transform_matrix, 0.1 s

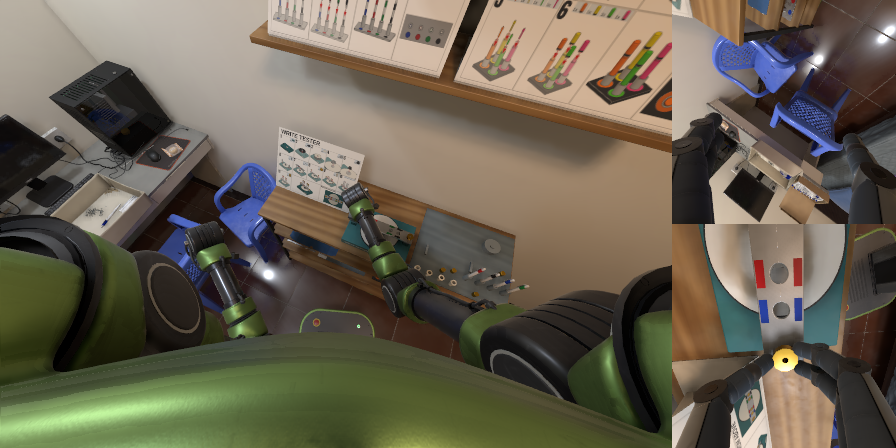R 576 -42 124, -4 2 -100, -95 30 4, 19, tips 0 -19 145, 12 18 146, -12 17 146. L 327 462 224, 42 39 -82, -90 5 -44, 126, tips 0 75 145, 12 -74 147, -12 -74 147. Base. Camera 95 6 989, 44 4 -90, 8 -100 0
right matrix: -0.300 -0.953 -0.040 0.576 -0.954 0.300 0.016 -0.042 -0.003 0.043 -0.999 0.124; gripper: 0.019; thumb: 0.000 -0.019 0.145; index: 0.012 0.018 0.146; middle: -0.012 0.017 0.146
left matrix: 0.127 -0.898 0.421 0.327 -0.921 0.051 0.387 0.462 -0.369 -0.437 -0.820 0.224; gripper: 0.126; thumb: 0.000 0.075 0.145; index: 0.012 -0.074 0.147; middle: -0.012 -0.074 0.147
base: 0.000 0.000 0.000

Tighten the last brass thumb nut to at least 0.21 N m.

right matrix: -0.301 -0.953 -0.040 0.576 -0.954 0.301 0.016 -0.042 -0.004 0.043 -0.999 0.124; gripper: 0.003; thumb: 0.000 -0.013 0.142; index: 0.012 0.013 0.144; middle: -0.012 0.013 0.144
